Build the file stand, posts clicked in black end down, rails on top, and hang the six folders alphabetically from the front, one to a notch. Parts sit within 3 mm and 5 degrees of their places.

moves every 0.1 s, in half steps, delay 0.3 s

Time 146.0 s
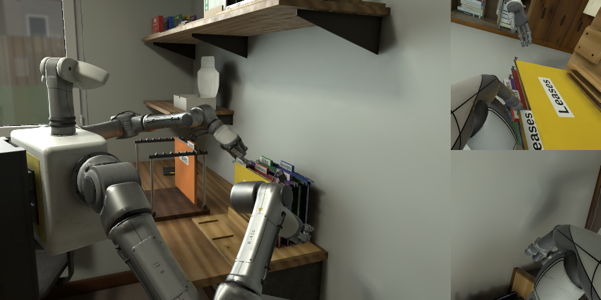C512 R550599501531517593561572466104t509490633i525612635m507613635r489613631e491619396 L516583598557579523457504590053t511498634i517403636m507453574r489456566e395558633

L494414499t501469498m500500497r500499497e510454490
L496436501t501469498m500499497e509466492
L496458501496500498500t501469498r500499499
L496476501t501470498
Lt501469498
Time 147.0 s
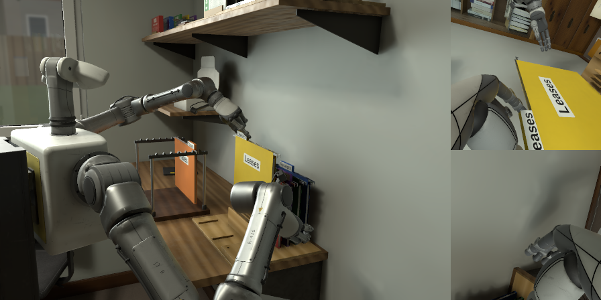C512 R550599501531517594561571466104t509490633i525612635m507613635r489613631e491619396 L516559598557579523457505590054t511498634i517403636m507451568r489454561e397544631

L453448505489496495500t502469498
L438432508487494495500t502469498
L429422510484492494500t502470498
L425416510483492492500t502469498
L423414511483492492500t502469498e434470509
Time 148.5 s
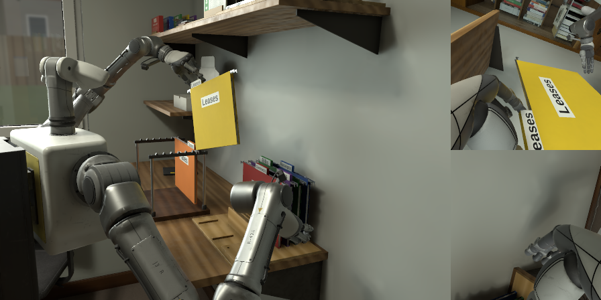C512 R550599501531517594561571466104t509490633i525612635m507613635r489613631e491619396 L468509612563576512445533577054t511498634i517403636m507451568r489454561e355530635

L437486592511506505500t503469498e486496497
L443498597514508507500t503469498
L448504598517508508500t503469498
L451510599517508508500t503469498
L453512598517508508500t503469498
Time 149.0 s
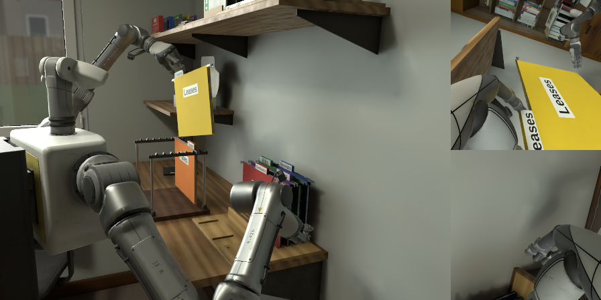C512 R550599501531517594561571466104t509490633i525612635m507613635r489613631e491619396 L450504635561577516448524582054t511498634i517403636m507451568r489454561e348529634

L454512592517508508500t503469498
L456510585517506508500t503469498e522482497
L463508574514506507500t503469498
L470506559512504507500t503469498
L479504541508502504500t503469498
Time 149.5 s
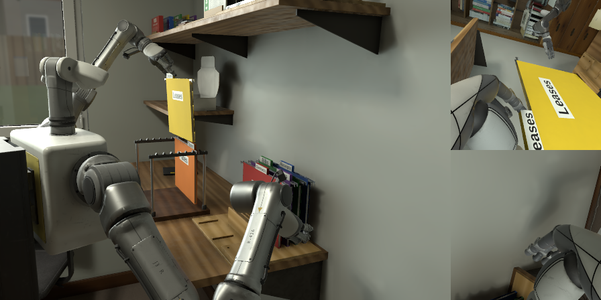C512 R550599501531518593561571466104t509490633i525612635m507613635r489613631e491619396 L438507660558578525454506589054t511498634i517403636m507451568r489454561e352528634

L486502529505502504500t503469498
L492500513t503469498
Lt503469498
L498498497t503469498
Lt503469498
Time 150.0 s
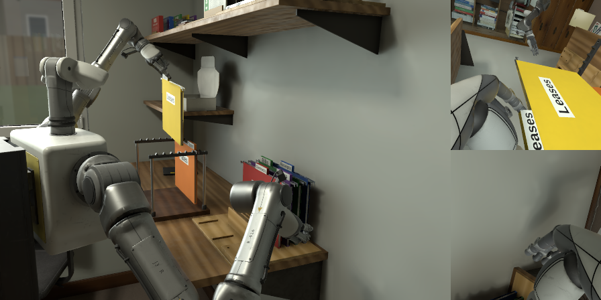C512 R550599501531518593561571466104t509490633i525612635m507613635r489613631e491619396 L433509671556578528457498590054t511498634i517403636m507451568r489454561e356525633

Lt503469498
L500508500497500502500t503469498
L499520503496500505500t503469498i501529497
L500530500t503469498
L499534496t503469498
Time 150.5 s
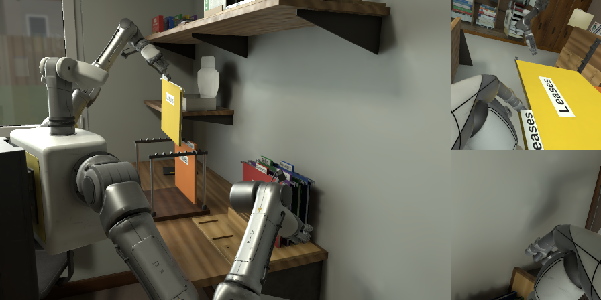C512 R549599501531517593561571466104t509490633i525612635m507613635r489613631e491619396 L433509672555579528456498590054t511498634i517403636m507451568r489454561e356525633

L499524488497500499500t503469498
L501510480t503469499
L504504478t504469499
L505504479t504469498
L502514489t504469498
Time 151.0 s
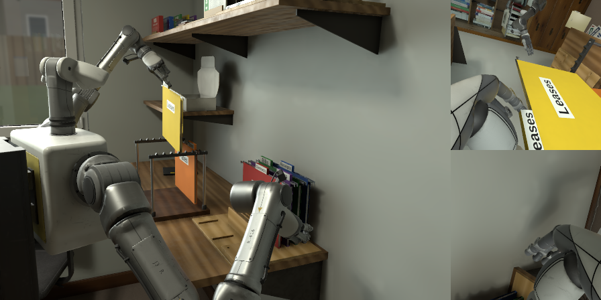C512 R549599501531518593561571466104t509490633i525612635m507613635r489613631e491619396 L434517671553580528456498590054t511498634i518403636m507451568r489454561e353530635

L499526496t504468498e485512503
L496538501
L493548505
L489564512493500497500
L489578520491500497500
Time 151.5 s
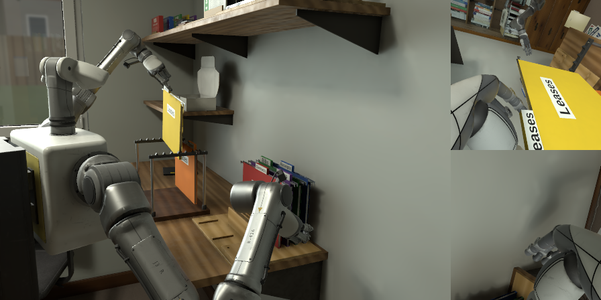C512 R550599501531518594561571466104t509490633i525612635m507613635r489613631e491619396 L435523669553580528456497590054t511498634i518404636m507451568r489454561e348533636

L489586522489500495500
L487590521491500494500e468540503
L489592515492500496500e468538500
L491592511492500496500e473538499
L495592506493500497500
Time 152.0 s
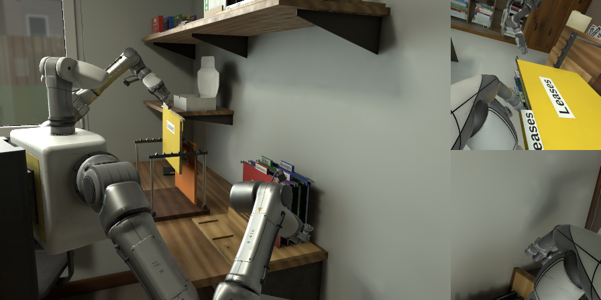C512 R550599501531518593561571466104t509490633i525612635m507613635r489613631e491619396 L433542673555580524456502590054t511498634i518403636m507451568r489454561e342542637

L495588503494500499500
L497574499
L498556497
L497538495
L498524497
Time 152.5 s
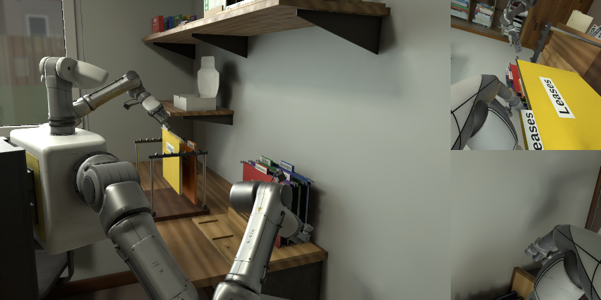C512 R549599501531518593561571466104t509490633i525612635m507613635r489613631e491619396 L432569676556580521456507590054t511498634i518403636m507451568r489454561e333554636

L499516496
L499516496
L498508497
hold
Lt506469499i499529498
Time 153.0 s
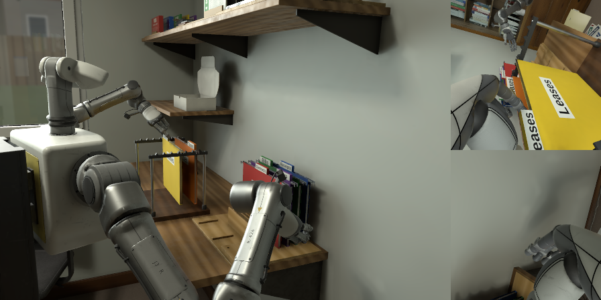C512 R549599501531518593561571466104t509490633i525612635m507613635r489613631e491619396 L432578676556580521456507590054t511498634i518403636m507451568r489454561e331557636

Lt507469499
Lt507469499
L499494498t507469499
L499488498t507469499
L502488496t507469499
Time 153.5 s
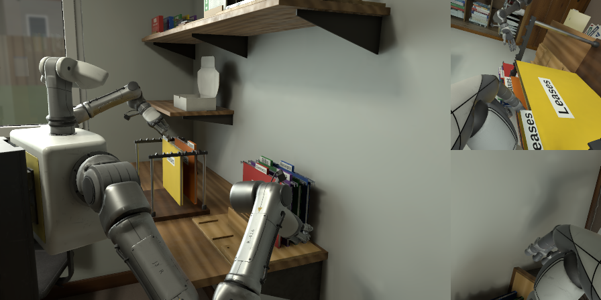C512 R549599501531518593561571466104t509490633i525612635m507613635r489613631e491619396 L431578676556580521457507590054t511498634i516403636m507451568r489454561e331557636

L503492493t506469499
L501500494t506469499
L498506497t506469498
hold
hold
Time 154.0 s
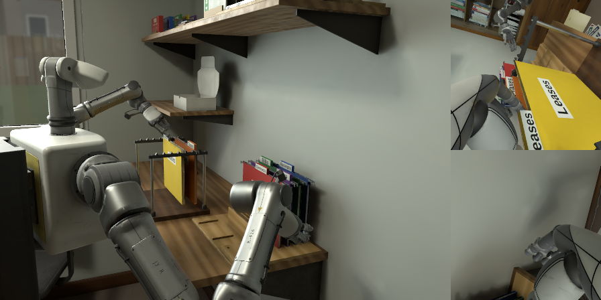C512 R550599501531518593561571466104t509490633i525612635m507613635r489613631e491619396 L432577676556580521456507590054t511498634i516403636m507451568r489454561e331557636

hold
L499490498
L498482497
L498474497e504486499
L498472497e508486502
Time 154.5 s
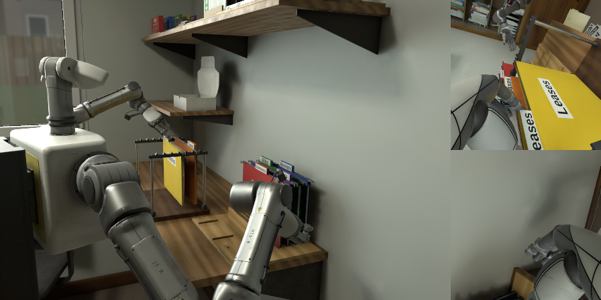C512 R549599501531518593561571466104t509490633i525612635m507613635r489613631e491619396 L432578676556580521457507590054t511497634i516403636m507451568r489454561e331557636

L498478497
hold
hold
hold
hold
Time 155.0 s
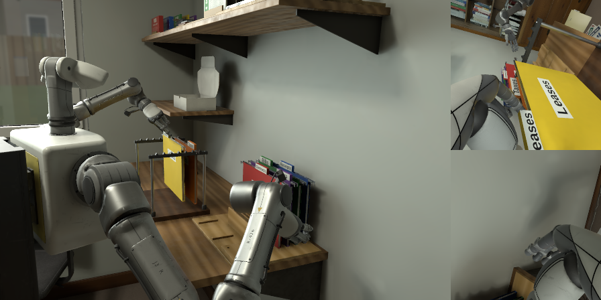C512 R549599501531517593561571466104t509490633i525612635m507613635r489613631e491619396 L432573676556580521457507590054t511497634i516403636m507451568r489454561e332555636

hold
hold
hold
L499496496
hold
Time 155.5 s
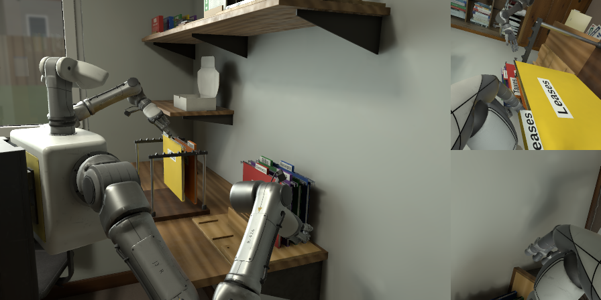C512 R549599501531518593561571466104t509490633i525612635m507613635r489613631e491619396 L432573676556580521457507590054t511497634i516403636m507451568r489454561e332555636

L499494496
hold
hold
L495498496
L493500497499502498500
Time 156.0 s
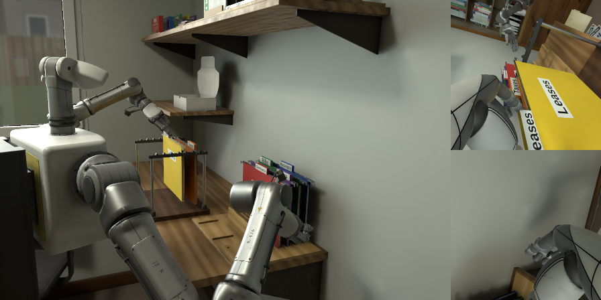C512 R549599501531518593561571466104t509490633i525612635m507613635r489613631e491619396 L432573676556580521456507590054t511497634i516403636m507451568r489454561e332555636

L493508497500502500500
L498514497
L499518496500500500500
L499514496t504470499i502530498
L498508497t504470499
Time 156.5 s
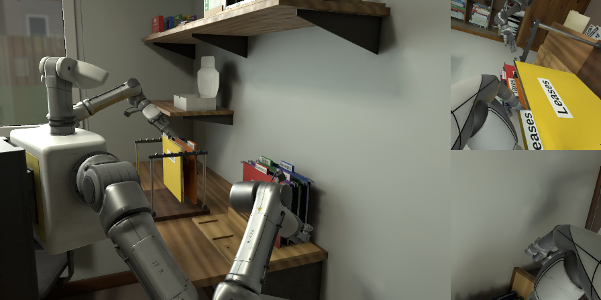C512 R549599501531518593561571466104t509490633i525612635m507613635r489613631e491619396 L431575676556580521457506590054t511497634i516403636m507451568r489454561e331555636

Lt504470498
Lt504470498
Lt504469498
L499500498500500500500t503477500i501522499
L499498498t501492500i500508500
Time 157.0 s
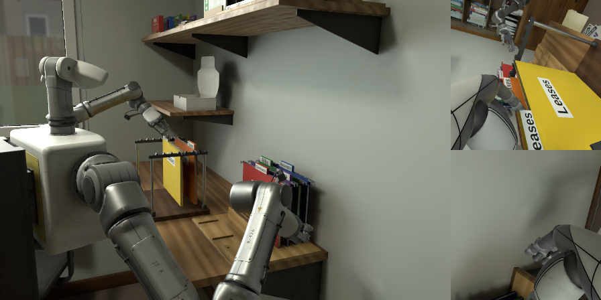C512 R549599501531517593561571466104t509490633i525612635m507613635r489613631e491619396 L432578676556580521457506590054t511497634i517403636m507451568r489454561e331556636

Lt500501500i500499500
L499496498500500500500
Lt500501500
Li500500501
L498494497t500503500i500498500
L499476496t499507500i500493500m500501504r500501503
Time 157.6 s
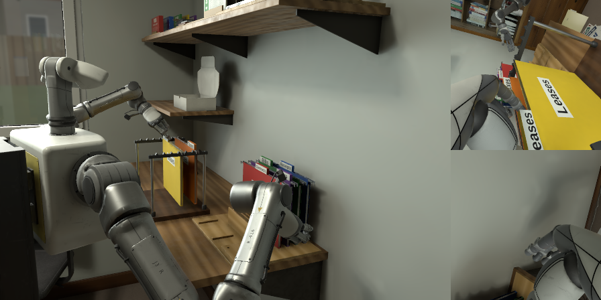C512 R550599501531518593561571466104t509490633i525612635m507613635r489613631e491619396 L432578676556580522457505590057t510499634i517400636m507451568r489454561e331556636

L505456489t499508500i500491499m500501506r500501506
L524448464502500499500t499505500m500500506r500503507
L545452438m500500507r500501506
L560462421503500498500m500500506r500501505e514486503
L565474414503500498500e517490503
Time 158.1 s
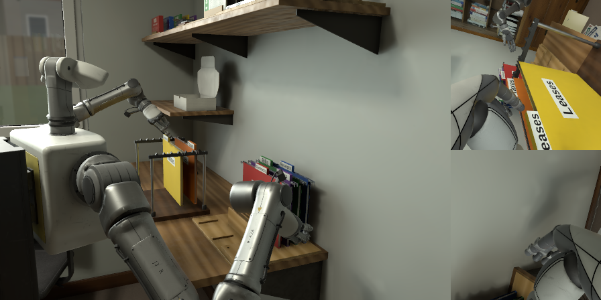C512 R549599501531518593561571466104t509490633i525612635m507613635r489613631e491619396 L432573675556580522457506590067t509506634i516393636m507453571r489455564e332555636

L567482413503500498500m500500502e526494506
L568486415e534500508
L571490416e543500510
L573494419501502497500m500500501
L576500419
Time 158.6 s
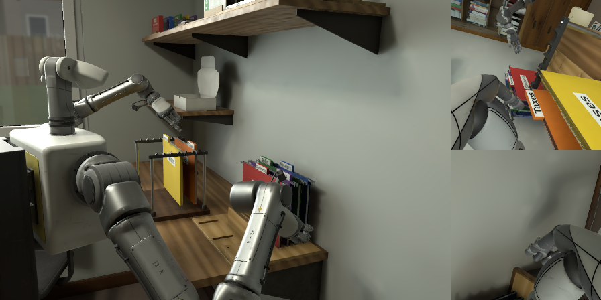C512 R550599501531517593561571466104t509490633i525612635m507613635r489613631e491619396 L449564654556579524457503590070t509508634i517391635m507453579r489457571e338551637

L577504421502500499500
L578506423
L579506424501500497500e578506505
L579510427e576504501
L580512429e581506498
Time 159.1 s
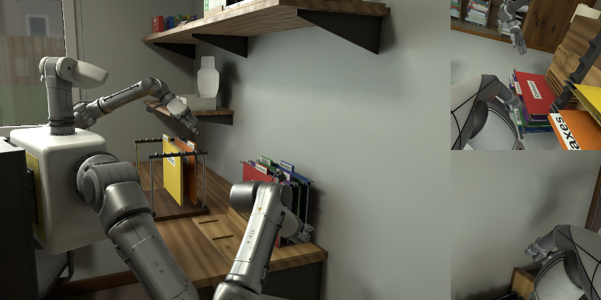C512 R550599501531518593561571466104t509490633i525612635m507613635r489613631e491619396 L468564635556579525457502590070t509508634i517391635m507453580r489457571e350552639

L581514430499500498500e588508494
L581514430
L581514430499500498500
L581514430
L581516430499500498500
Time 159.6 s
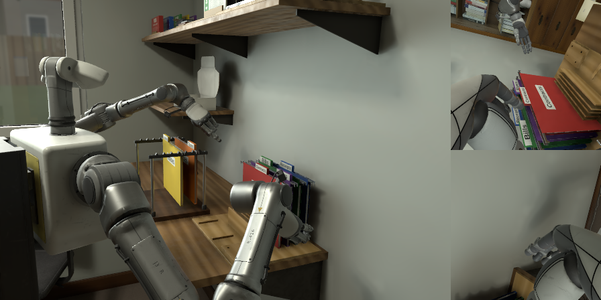C512 R550599501531518593561571466104t509490633i525612635m507613635r489613631e491620396 L492567614557579525457503590070t509508634i517391635m507453580r489457571e375554639

L581516430
L581516430e586504466
L578514433499500498500
L574514438
L565514443
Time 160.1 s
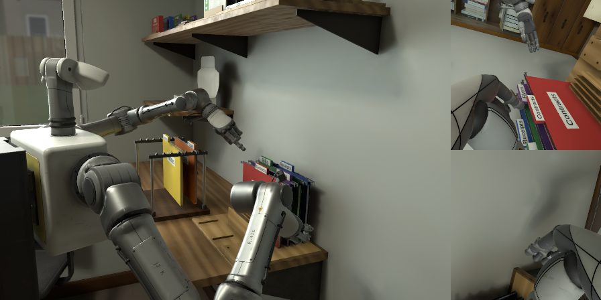C512 R550599500531518593561571466104t509490633i525612635m507613635r489613631e491619396 L514572595556579524457504590070t509508634i517391635m507453580r489457571e400555632

L551510458
L532506473
L514502488
hold
hold
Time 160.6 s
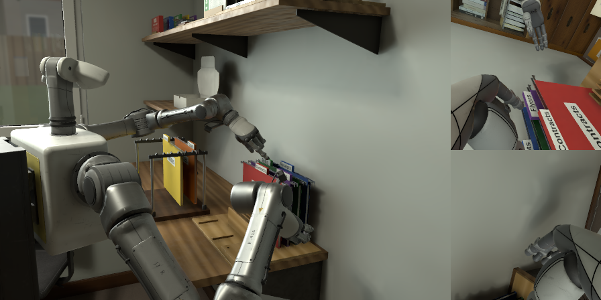C512 R550600500531517593561572466104t509490633i525612635m507613635r489613631e491619396 L532575580556579523457504590070t509508634i517391635m507453580r489457571e416556622

L496498501499500498500
L497500499
L498514501
L498528504498498501500
L498536504
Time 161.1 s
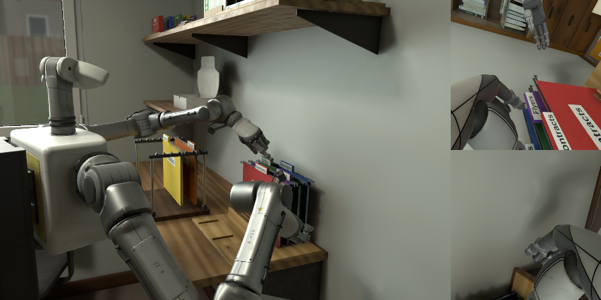C512 R550599501531517594561571466104t509490633i525612635m507613635r489613631e491619396 L533575579557579523457505590070t509508634i517391635m507453580r489457571e416556622

L497538502498500501500t500499500
L497534499t501495500i500504500
L496526498
L496514498t501496500i500504500
L496504501t501496500i500505500
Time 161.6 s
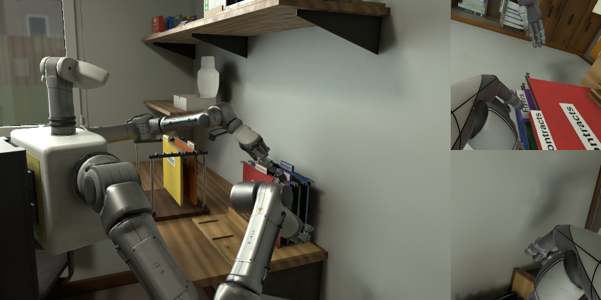C512 R550599501531517594561572466104t509490633i525612635m507613635r489613631e491619396 L534584580556580522457505590069t509507634i517391635m507453580r489457571e416562622

Lt501496500i500505500
Lt501496500i500505500
Lt500501500i500504500
Lt500501500i500505500
Lt500489501i500510501m500500499r500500499
